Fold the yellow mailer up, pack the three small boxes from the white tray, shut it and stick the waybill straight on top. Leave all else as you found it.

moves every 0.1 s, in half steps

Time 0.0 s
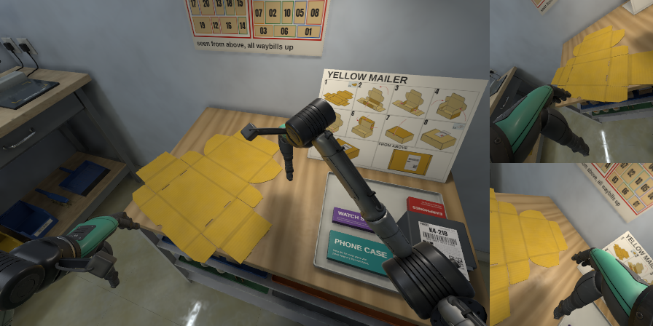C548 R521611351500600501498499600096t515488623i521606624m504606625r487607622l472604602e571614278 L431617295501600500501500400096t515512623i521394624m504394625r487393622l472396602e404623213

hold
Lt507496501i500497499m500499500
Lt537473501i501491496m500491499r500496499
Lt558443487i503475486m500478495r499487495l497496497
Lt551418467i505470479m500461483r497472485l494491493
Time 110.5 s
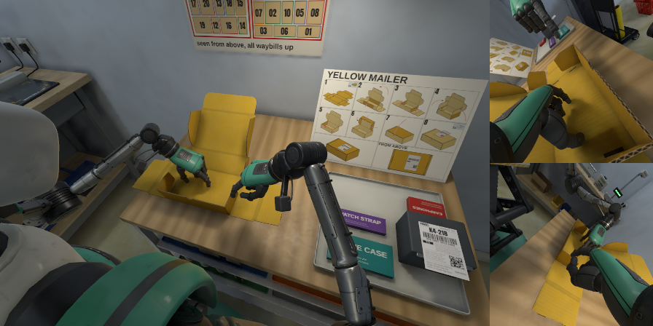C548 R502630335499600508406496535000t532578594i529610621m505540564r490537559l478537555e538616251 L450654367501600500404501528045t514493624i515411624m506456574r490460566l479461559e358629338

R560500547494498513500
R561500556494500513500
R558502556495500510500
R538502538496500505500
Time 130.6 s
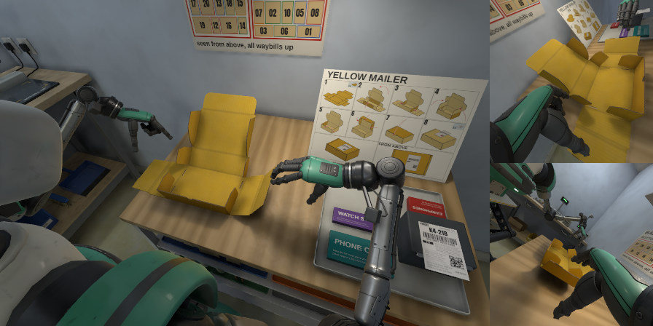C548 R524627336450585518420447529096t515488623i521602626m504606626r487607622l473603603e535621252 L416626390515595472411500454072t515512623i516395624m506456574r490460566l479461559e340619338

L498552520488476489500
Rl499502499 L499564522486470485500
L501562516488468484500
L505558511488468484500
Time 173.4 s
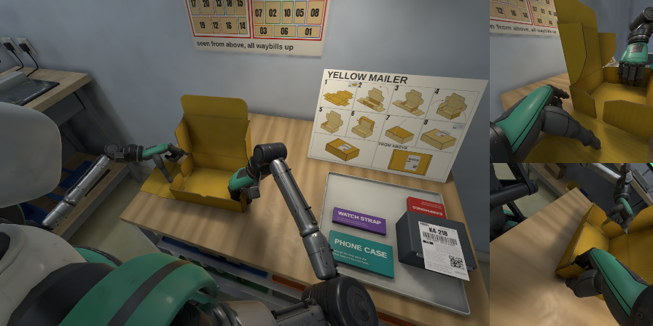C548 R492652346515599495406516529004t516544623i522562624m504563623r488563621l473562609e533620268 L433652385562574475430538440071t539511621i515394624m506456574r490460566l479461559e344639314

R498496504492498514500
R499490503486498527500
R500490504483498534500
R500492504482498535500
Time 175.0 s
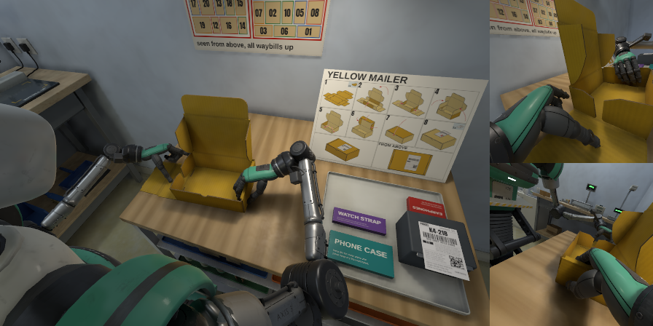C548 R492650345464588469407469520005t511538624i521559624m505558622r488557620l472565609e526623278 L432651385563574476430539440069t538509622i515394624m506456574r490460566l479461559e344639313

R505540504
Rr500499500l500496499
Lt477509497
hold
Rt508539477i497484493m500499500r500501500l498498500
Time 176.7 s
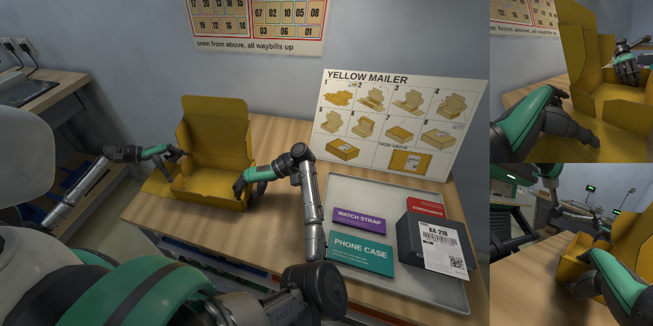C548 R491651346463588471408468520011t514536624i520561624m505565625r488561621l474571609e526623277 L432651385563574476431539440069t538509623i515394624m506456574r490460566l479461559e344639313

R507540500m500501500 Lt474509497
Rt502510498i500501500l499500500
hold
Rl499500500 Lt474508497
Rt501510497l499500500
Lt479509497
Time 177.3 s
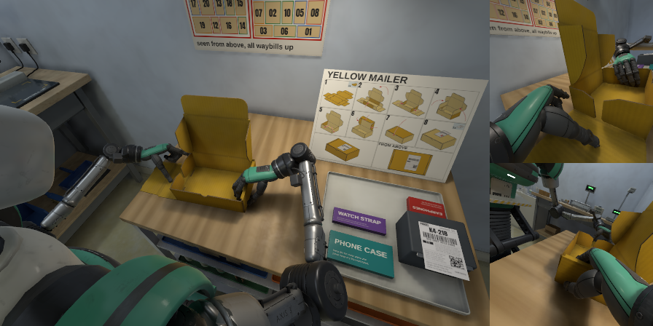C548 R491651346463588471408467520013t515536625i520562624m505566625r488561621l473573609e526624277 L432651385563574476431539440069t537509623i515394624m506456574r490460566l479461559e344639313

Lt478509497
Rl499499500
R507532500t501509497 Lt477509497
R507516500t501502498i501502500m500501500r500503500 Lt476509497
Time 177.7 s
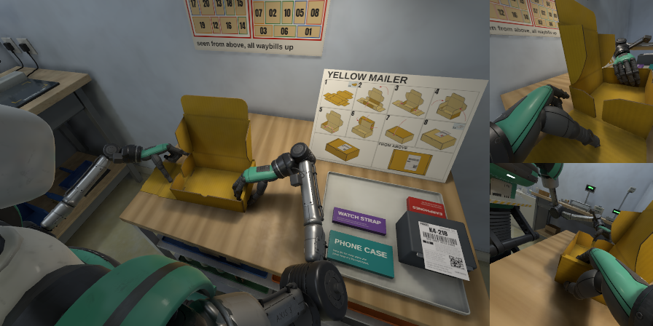C548 R491651346463588471408468521013t514536625i520562624m505566625r488561621l473574609e526624277 L432651385563574476431539440069t538509623i515394624m506456574r490460566l479461559e344639313

R507504503t500494500i501505501m499502501r500507500l500498500 Lt474509497
R508496505482508509500t501490500i500506501r500508500l500497500
R508494505488508503500t501490500 Lt477508497
R506498506498508489500t500494500l499497500 Lt476508497
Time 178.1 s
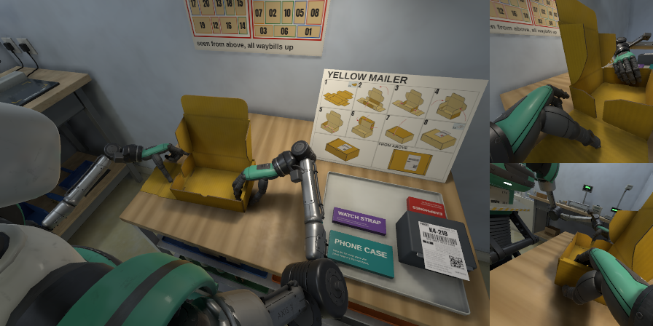C548 R492649346462587467408469524027t515526624i521568625m504568626r488569621l473572609e526623278 L432652385562574475430539439070t539510622i515394624m506456574r490460566l479461559e344639313

R502502503509508476500t500498500i500501500
R498506504514508470500 Lt473507498
R495508503516506469500
R495508503516504469500m501500499
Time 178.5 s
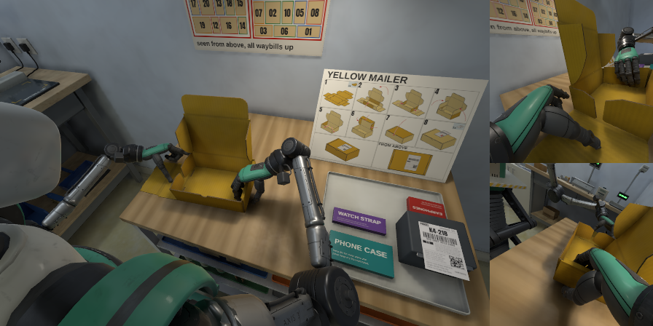C548 R492650347482596479404487525029t515525625i521569625m504569626r488569621l472570609e529622274 L433651385562574476430539439071t539511622i515394624m506456574r490460566l479461559e344639313

R496508500515504467500l500501500 Lt477507498
R496508500515504467500 Lt474507498
R496508500517502466500m500499500 Lt473506498
R496506500518502468500
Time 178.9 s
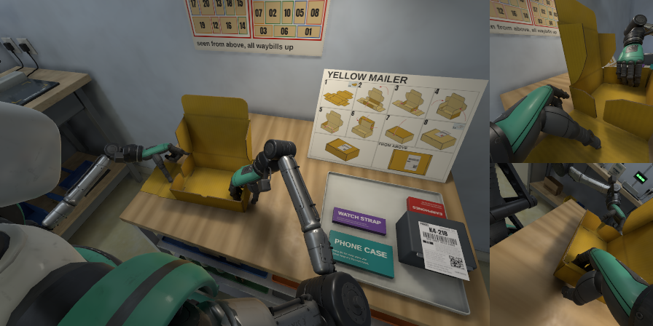C548 R492651347505599490404508527029t515525625i521569625m504569625r488569621l472571609e532621270 L433651385562574476430539439071t539511622i515394624m506456574r490460566l479461559e344639313

R496506500514502473500
R497504502508502486500 Lt473506498
Lt473505498
R502502503500500500500
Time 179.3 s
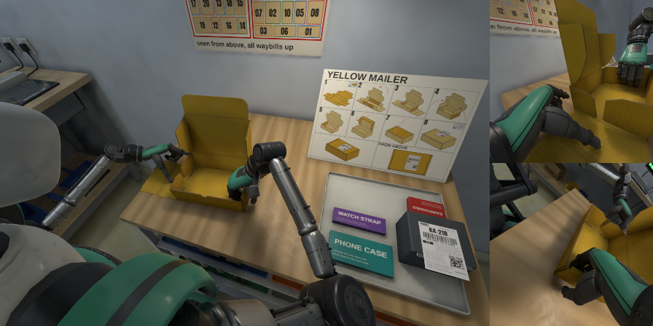C548 R491652347515599496405515529028t515525625i521569625m504569625r488569621l472571609e533620269 L433651385563574475430539439070t539511622i515394624m506456574r490460566l479461559e344639313

Rt500505500i500496500m499500500r500496500l500495500
Rt500506500i500495500
Rr500496500l500495500 Lt475505498
Rt500505500i500501500r500495500l500495500 Lt474505498
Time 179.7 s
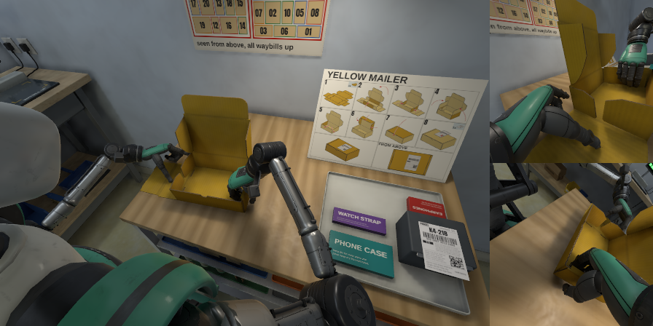C548 R492652347515599496405515529021t515531625i521566626m503569625r488566621l472566609e533620269 L432651385562574475430538439070t539510622i515394624m506456574r490460566l479461559e344639313

Rt500505500m501500500r500495500l500495500 Lt477505498
Rt500505500r500501500l500495500 Lt474505498
Rt500505500l500495500
Rt500505500r500502500l500496500
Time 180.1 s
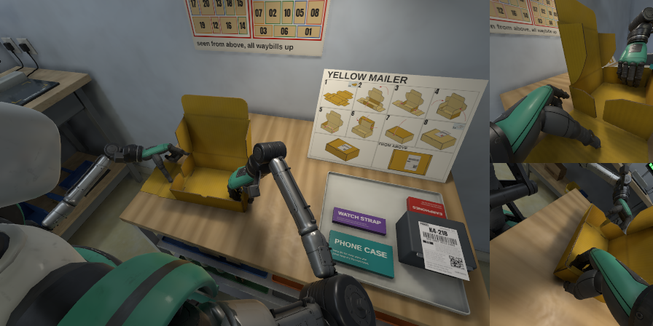C548 R492652347515599496405515529017t515536625i521568626m504569625r488566622l472560609e533620269 L432652385562574475430538439070t539510622i515394624m506456574r490460566l479461559e344639313

Rt500505500l500501500
Rt500504499i500497500m500499500r500499500l500504500
Rt502520491i500488497m500494498r500497499
Rt505534481i499480493m500490497r500495498
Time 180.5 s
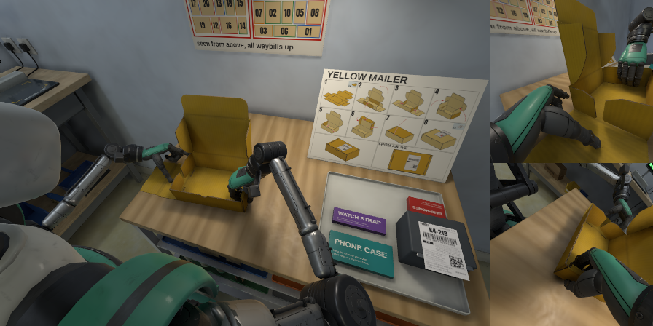C548 R492652347515599496405516529007t515541623i521562625m504565624r488564621l472564609e533620269 L433652385562574475430538439071t539511622i515394624m506456574r490460566l479461559e344639313

Rt506540475i499478491m500489496r500494498
Rt506536477m500493497l500499500 Lt474505498
Rt506536477m500493497l501497499
hold
Rr501496499
Rl500499500
hold
R496500505496500505500
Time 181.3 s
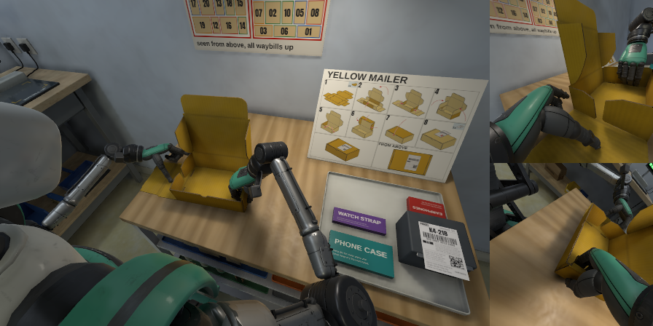C548 R492652347515599495405515528003t515543623i520561624m504563623r488563621l473562609e533620269 L433651385562574475430538439071t538511622i515394624m506456574r490460566l479461559e344639313

R496496505489498516500
R499492506485498528500 Lt475506498
R500490504483498534500
R500492504483498534500
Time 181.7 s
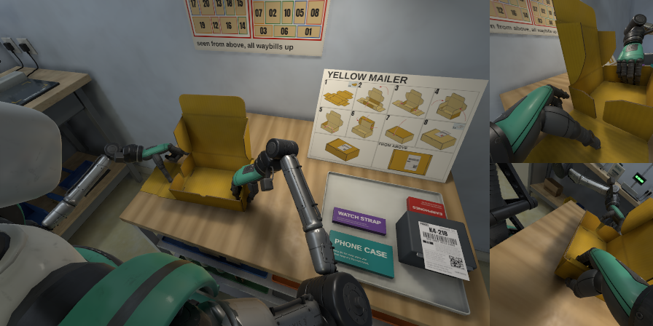C548 R493650347498599487404502526003t515544622i520562624m504563623r488563621l473562609e532620271 L433652385562574475430538439071t539511621i515394624m506456574r490460566l479461559e344639313

R500494504482498535500t505535478i500480491r500496499l499499500
R500496504480498536500
R500498504480498536500 Lt474506498
R503498505480500536500
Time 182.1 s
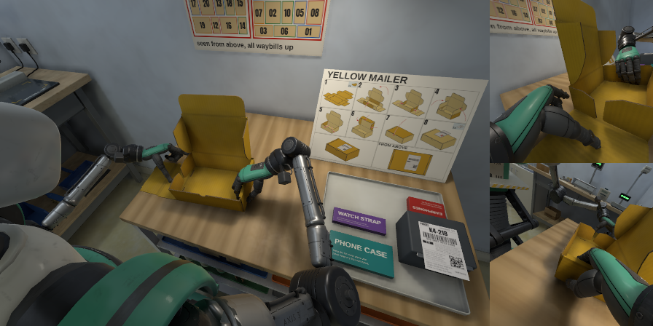C548 R492650346477594476404483523004t513542623i520560624m504561623r488560620l473563609e529622274 L432652385562574475430538439071t539511622i515394624m506456574r490460566l479461559e344639313

R504500507477504538500t509538476i500482493m500496499
R507500507477506535500t511540475i500484494m500498500r500498500
R505502508483506525500t513543474i501486494l498498500
R504506507t514544473r500498500l497497500
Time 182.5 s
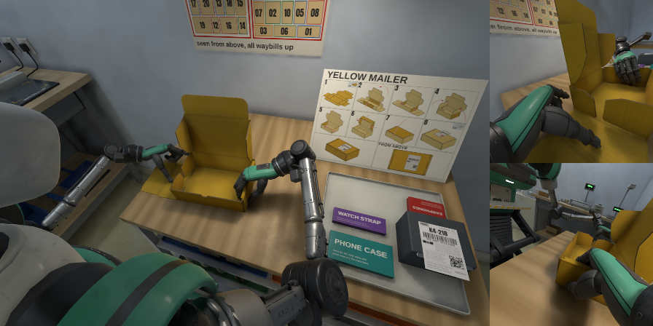C548 R492650346463587467407469522005t510537624i519558624m504558623r488558620l474564609e526623278 L432652385563574476431539439070t539510622i515394624m506456574r490460566l479461559e344639313

R503516505m501500500r500498500
R503524505r500499500
R505534504t513544473r500502501l497498500
R504540502t510543474i499484492m500497498r500503501l500499500
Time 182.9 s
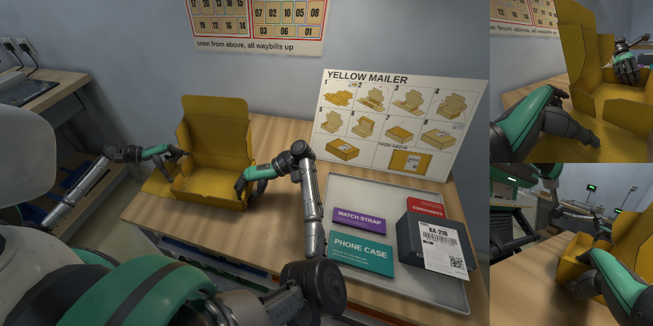C548 R492650346464588469407469519005t512538624i522559624m505559623r488557620l472564609e526623279 L432651385563574476431539440069t538509622i515394624m506456574r490460566l479461559e344639313

R504540502l500498500
Ri498483493l500497500 Lt475509497
Rr500499499 Lt475510497
Rr500498499
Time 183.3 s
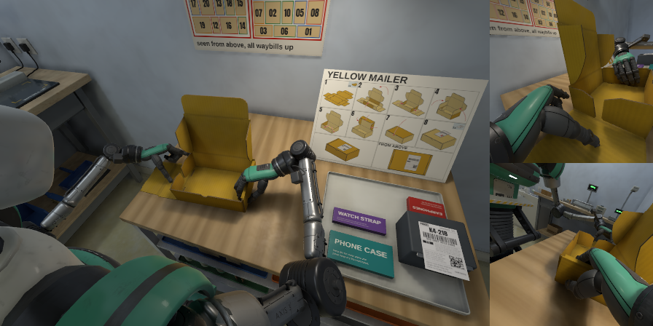C548 R492651346465589470407469519004t513539624i520559624m505558622r488559621l474566609e526623279 L432651385563574476431539440068t538508623i515394624m506456574r490460566l479461559e344639313

hold
Rt507535481i500487495m500499500 Lt474511496
Rt505528487i501491497m500501501r500501501l499497500
Rt504521491i501495498m500503501r500502501 Lt477512496
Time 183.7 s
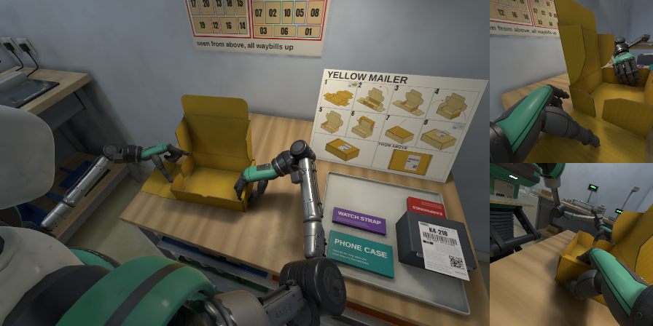C548 R492651346465589470407469518005t513539624i520560624m505559623r488558620l474566609e526623279 L432651385563574476431539440068t538508623i515394624m506456574r490460566l479461559e344639313

R504538502t504517494i500497499m500504501l499498500 Lt476512496
Rt503514495i500498499r500502501 Lt474512496
Rt503513496i500499500m499503501l498498500 Lt473512496
Rt502511497 Lt477512496
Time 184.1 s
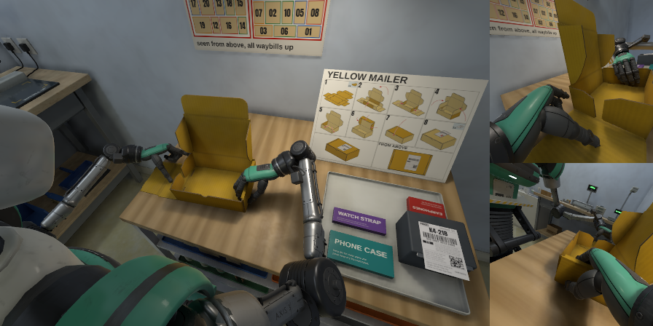C548 R492651346464588470407468519008t514538624i521560624m504563624r488560622l475566609e525623279 L432651385563574476431539440069t538509623i515394624m506456574r490460566l479461559e344639313

Rt502511497i500500501m500502501l498499500 Lt477513496
Rt502510497 Lt473512496
Rt502510497i500501500 Lt474512496
R506538501m500501500 Lt474512496
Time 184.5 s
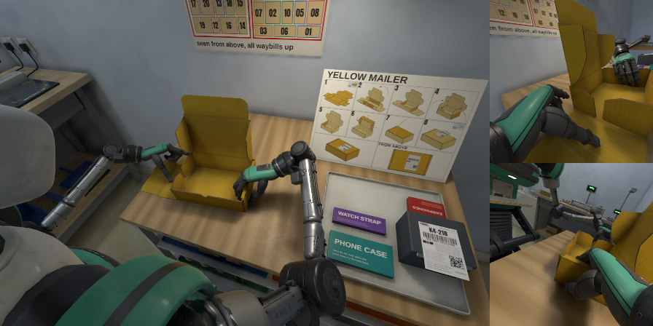C548 R492651347463588471407468519011t514537624i521561625m504565625r488560622l474567609e525623279 L432651385563574476431539440069t538509623i515394624m506456574r490460566l479461559e344639313

Rt501510498l498499500 Lt475512496
Lt476511496
R506538499t501510497 Lt477510496
R506540499t501510497l499499500 Lt475509497
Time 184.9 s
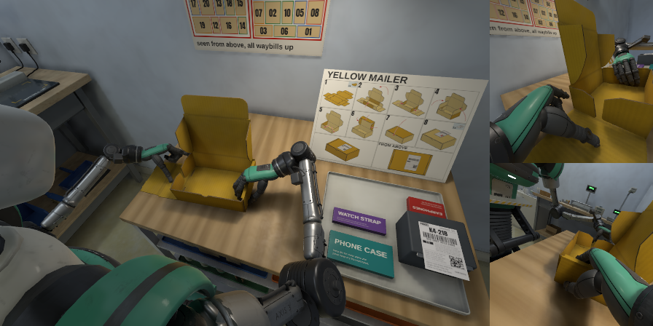C548 R492651347463588471407468519012t515536625i521562624m504565625r488560622l473568609e525623279 L432652385563574476431540440068t539508623i515394624m506456574r490460566l479461559e344639313

Lt474508497
L504532500t473508498
Rl499499500 L504534500t472508498
Lt471509498
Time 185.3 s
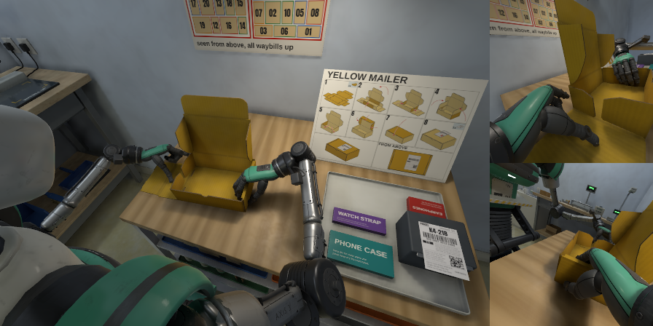C548 R492651347463588471407468519012t515536625i521562624m504565625r488560622l473569609e525623279 L432652384563574476431540440066t538506623i515394624m506456574r490460566l479461559e344640313

Rl499499500 L506534501t470509498
R504536500t501509497r500501500l499499500
R506524501t501505498i500502500m500501500r500502500l499499500 Lt469509497
R506508501t500497500i500504501m500502501r500506500l499500500 Lt468508497
R505498504t500491500i500506501m500503501r500507500l499501500 Lt467508497
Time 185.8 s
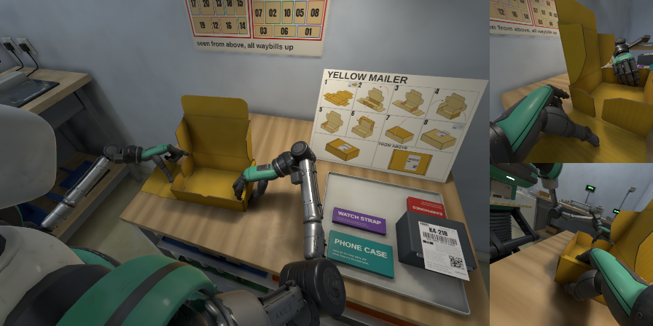C548 R492651346462587469408468521015t514534625i521563625m504566625r488563622l473570609e525623279 L432652384563574476431539439067t538507622i515394624m506456574r490460566l479461559e344640313

R506494506485508507500t501491500i500505501r500506500 Lt466507497
R504496507495508496500t501492499 Lt466507497
R500500504504508481500t500496500 Lt465506497
R497504502511506472500t500499500 Lt464506497
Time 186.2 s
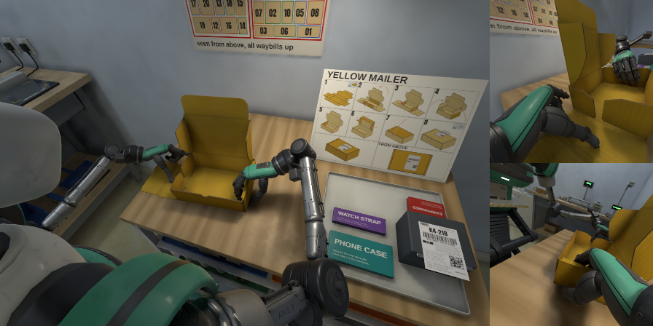C548 R492649347467589470407473524028t515525624i521569626m504569626r488568622l472571609e527623277 L433652385563574475431538439069t537509622i515394624m506456574r490460566l479461559e344640313

R497506502514504470500
R495508503516504469500 Lt463505497
R495508503518504468500 Lt463505497
R495508503517504466500
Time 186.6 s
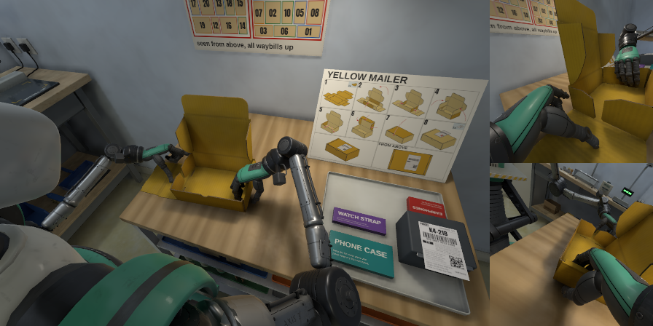C548 R492650347488598482403493525028t515525624i521569626m504569626r488569622l472571609e530622273 L433652384563574476431538439069t537509622i515394624m506456574r490460566l479461559e344639313

R495508503515504467500
R495508503516502469500 Lt462504497
R494506501516502469500m499499499 Lt461504496
R497504502511502479500 L500534500
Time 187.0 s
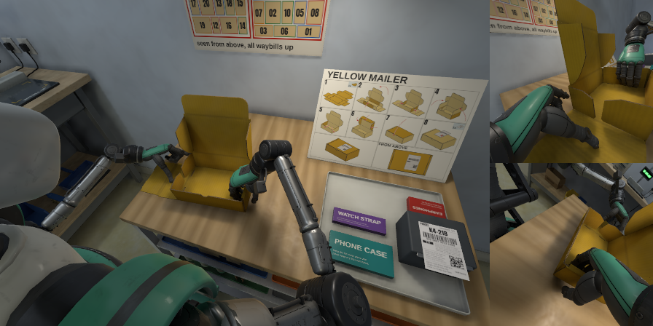C548 R492651347511599494405513527028t515525624i521569626m504569625r488569622l472571609e532620270 L433652384563574475431538439069t536509622i515394624m506456574r490460566l479461559e344639313

R498504504505500492500 Lt460504496
L498534501t460503495
Rt500503500i500497500m501500500r500497500l500497500 L499534503t459503495
Rt500505500i500494500r500495500l500495500 L499534503
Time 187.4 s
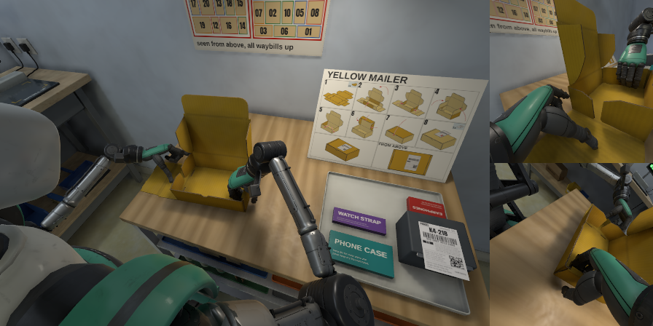C548 R492651347515599496405515527028t515526624i521568626m503569625r488568622l472570609e532620270 L433651384563574475431538438069t534509623i515394624m506456574r490460566l479461559e344639313

Rt500505500i500497500m500501501r500495500l500495500
Rt500505500i500500499r500494500l500495500 L497534502
Rt500504500r500499500l500495500 L499534503t459501494
Rt500504500l500495500 L499532503t462502495
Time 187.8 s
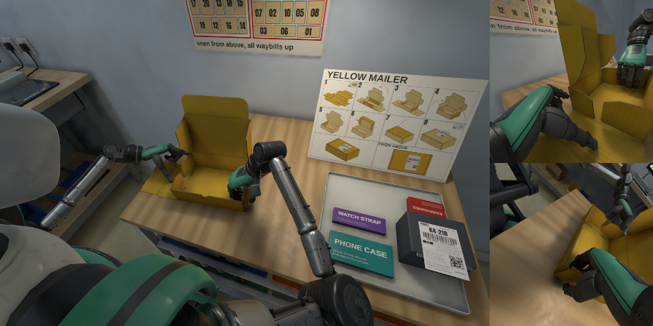C548 R492651347515599496405515527021t515532624i521566625m504570626r488564622l472564609e532620270 L433651384562574475431538438070t533510623i515394624m506456574r490460566l479461559e344639313

Rt500504500l500495500 Lt461502494
Rt500504500i500501501l500495500 Lt462502495
Rt500504500i500502501l500499500 Lt465503495
Rt500504500 L499532503t466503496
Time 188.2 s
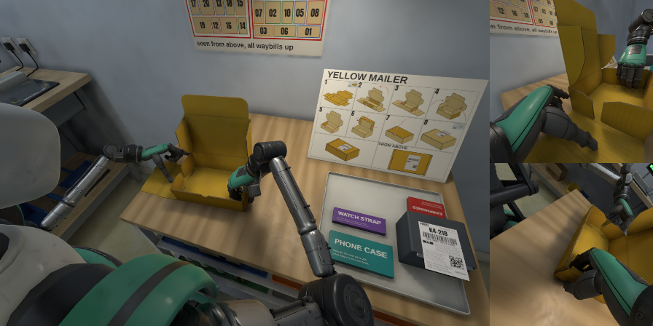C548 R492651347515599496405515527018t515536625i521568626m504570626r488564622l472560610e532620270 L433651384563574475431538438071t533511623i515394624m506456574r490460566l479461559e344639313

Rt500505498i500496499m501497499r500498499l501505500 Lt465503495
Rt502522490i499487496m501493497r500496499 Lt467503496
R500502504t505536480i499479493m501489496r500494498 Lt468503496
Rt506540476i499480492m500489496r500494498 Lt467503496
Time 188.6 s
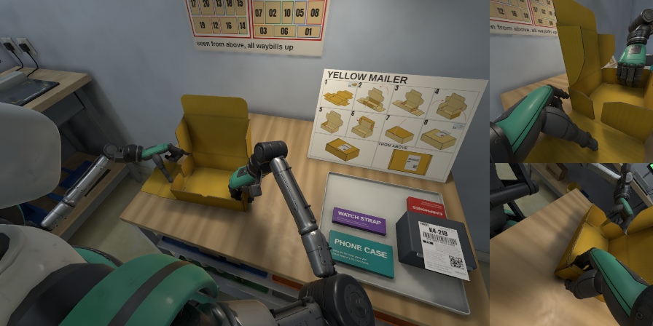C548 R493652347515599496405516527005t516542623i521561624m504563623r488562621l473564610e532620269 L433651384562574476431538439071t533511623i515394624m506456574r490460566l479461559e344639313

Rt505536478r500495498l500498499 Lt470503497
Ri499482493l500497499 Lt473504497
R494502506 Lt471504497
Ri500482493 Lt470504497
Lt473504497
Lt471504497
Lt473505497
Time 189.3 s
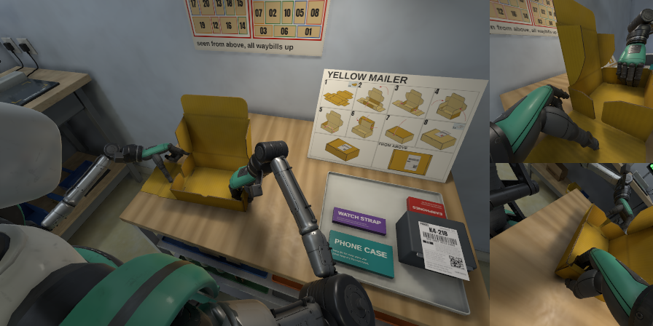C548 R493652347515599496405515527004t516542623i521560624m504562623r487562621l473562609e532620269 L433651384562574476431538439071t535511623i515394624m506456574r490460566l479461559e344639313

Lt474505497
R496496505493500511500 Lt478505497
R499492506485498526500 Lt477505497
R499490506482498532500 Lt477506498
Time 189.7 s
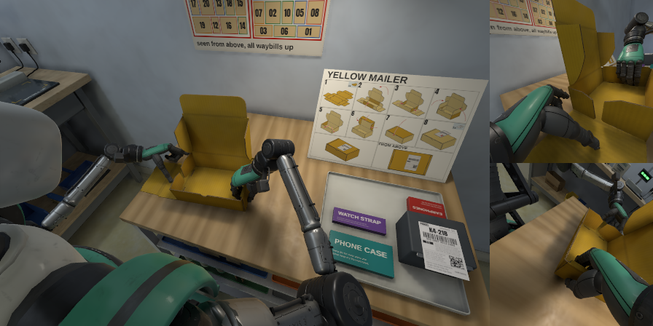C548 R493651347504599490404506526003t516543622i521561624m504562623r487561621l473562609e532620270 L433651385563574476431539439071t537511622i515394624m506456574r490460566l479461559e344639313

R500490504482498535500 Lt478506498
R500494504482498535500 L499530498
R500498504481498533500 Lt476505498
R500500504481498533500 Lt474505498
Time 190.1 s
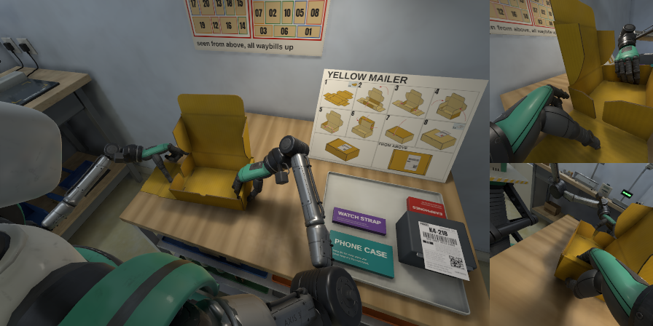C548 R493649347482596478404487523003t515543622i521561624m504561623r487560620l473563609e529622274 L433651385563574476431539439071t538511622i515394624m506456574r490460566l479461559e344639313

R501500506480500536500 L501530497t477506498
R504500507478502537500l499498500 Lt475506498
R504500507477502538500t508538477m500497499r501499500l498498500 Lt475506498
R504502507480504529500t511541475i499486493m500499500r501498500 L502532499t478507498
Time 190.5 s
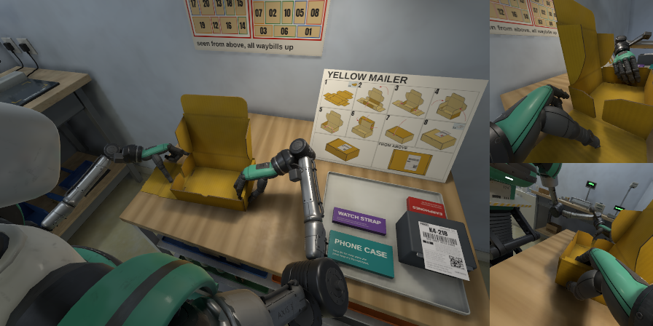C548 R492650346464587468407469521006t510537624i521558624m504558622r488557620l474563609e526623278 L433651385563574476431539439070t538510622i515394624m506456574r490460566l479461559e344639313

R504504507t513543474i500487494m500501500l497498500 Lt477507498
R503510505t514544473r500499500 Lt474506497
R501520506m500498499r499502501l497498500
R503528505r499503501 L503532498
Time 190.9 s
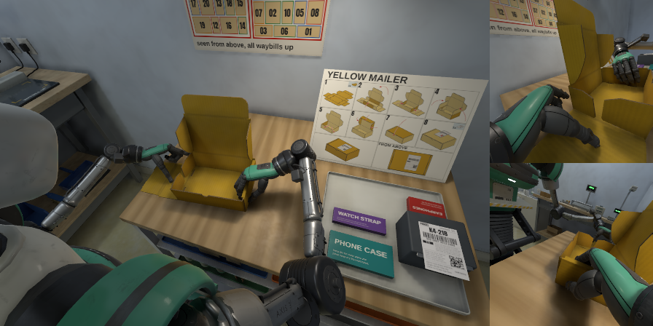C548 R492650347464588469407468519005t511538624i522558624m504558622r488557620l473564609e525623279 L433651384563574476431539439069t538509622i515394624m506456574r490460566l479461559e344639313

R502538503t513542474 Lt477507498
R502538503t509541475i498484493l500498500 L503534501
Ri498484493r500499500
Rl500497500
hold
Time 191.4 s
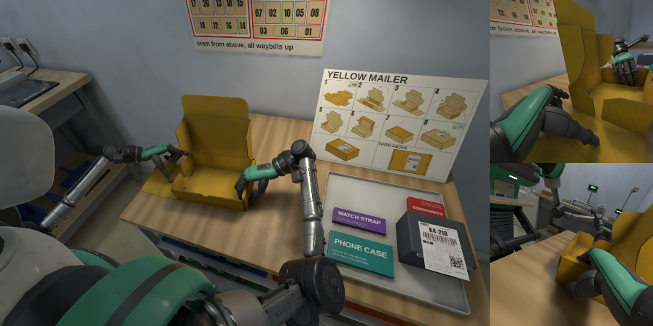C548 R493651347464588470407469518004t512539623i520559624m504558622r487558621l474565609e525623280 L432651384563574476431539440068t538508623i515394624m506456574r490460566l479461559e344639313

Rt508538478i500485494r500502500l499497500
Rt507532484i500489496m500500501r500503501 Lt477509497
R502536503t505524489i500493497m500503501l499498500
Rt504518494i499497499m500504502r501500500 Lt477510497
Rt504514495i500498499m500505501l498499500 Lt477511497
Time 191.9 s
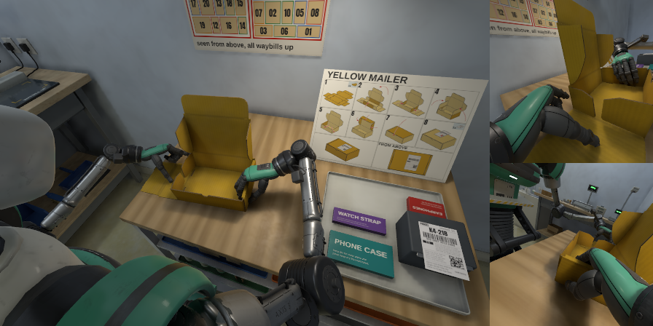C548 R492651347464588470407468518007t513538623i521559624m504560623r488561621l474566609e525623280 L432651384563574476431539440068t538508622i515394624m506456574r490460566l479461559e344639313

Rt503512496i500499500
R504536502t503511497i500501500m500503501r499500500 Lt476512497
Rt502510497l498499500 Lt474512496
Rt502509497i500501500 Lt472512496
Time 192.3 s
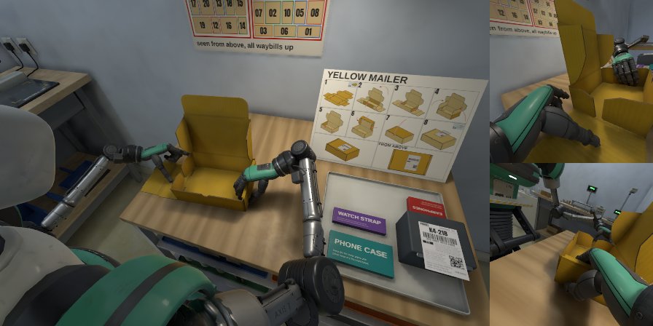C548 R492651347463588470407468519011t514536624i521561624m504565624r488560621l474567609e525623280 L432651385563574476431539440068t539508623i515394624m506456574r490460566l479461559e344639313

Rt502509497r500501500 Lt476513496
Rt502509498m500501500l499499500 Lt472513495
R504536500i500501500 Lt474513495
R504538500t501509498 Lt473513495
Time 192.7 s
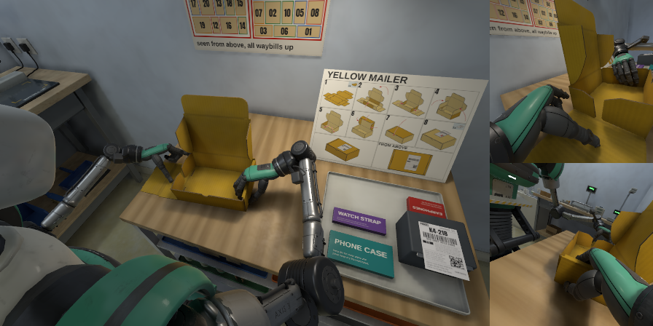C548 R492651347463588471407467519013t515535624i521561624m504565625r488561621l474568609e525623279 L432651385563574476431539440069t538509623i515394624m506456574r490460566l479461559e344639313

Rt501509498l499499500
R504540500 Lt475511496
Rl499499500 Lt476510496
Rl499500500 Lt476509497
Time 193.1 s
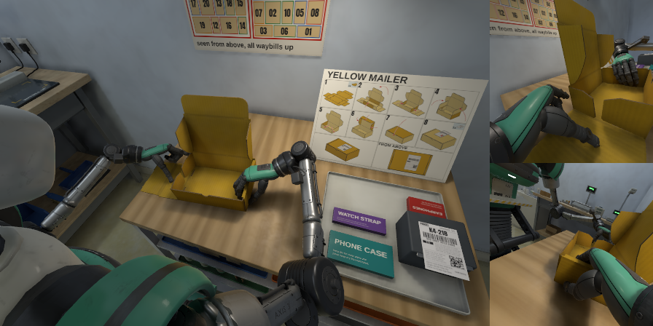C548 R492652347463588471407467519014t515535625i521562624m504566625r488561621l474568609e525623279 L432651384563574476431540439068t538508623i515394624m506456574r490460566l479461559e344639313

Lt476508497
R506538499i500501501 L503534501t477508497
Rl499500500 Lt475509498
Lt473509498
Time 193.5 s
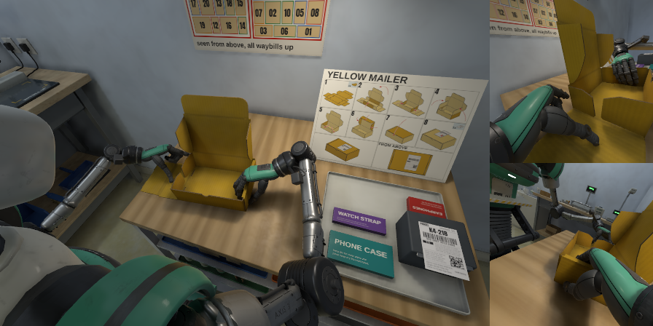C548 R492652347463588471407467519014t515535625i521563625m504566625r488561621l473570609e525623279 L432652384563574476431540439066t539506622i515394624m506456574r490460566l479461559e344640313

R506536499t500508498r500501500 L504532502
R506530499t500503499i500502500m500502500r500503501l499500500 L506534501t472510498
R506522499t500493500i500506501m500504501r500508501l499502500 Lt471510498
R506514501t500488500i500508501m500505501r500510500l500503500 Lt470509498
R507506503481508507500t500488499i500506500r500508500l500503500 Lt469509498
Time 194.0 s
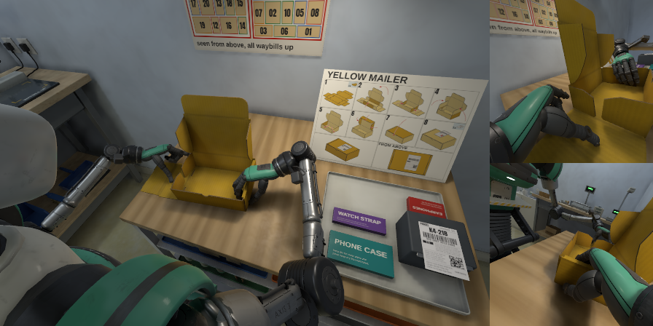C548 R492651347462587469408467521024t515529625i521568626m504569625r488568622l473573609e525624279 L432652385563574476431539439067t539507622i515394624m506456574r490460566l479461559e344640313

R508500502t500492500 Lt468508497
R507496503t500497500m500501500 Lt467508497
R508498505 Lt466507497
Lt465507498
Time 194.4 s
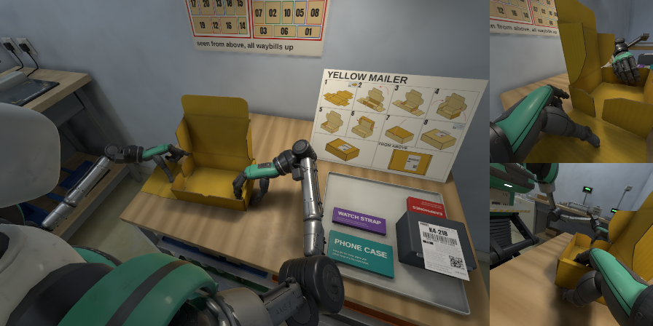C548 R492649347460585466409467523034t515522624i521571625m504571626r487572622l473575609e525623280 L433652385563574476431539439068t539508622i515394624m506456574r490460566l479461559e344640313

Rl499499501 Lt465506498
Lt464506498
Rt500504500i500498500m500496500r500496500l499499500 L502530499t463506497
Rt500506500i500496500m500494500r500495500l500501500 L502518499
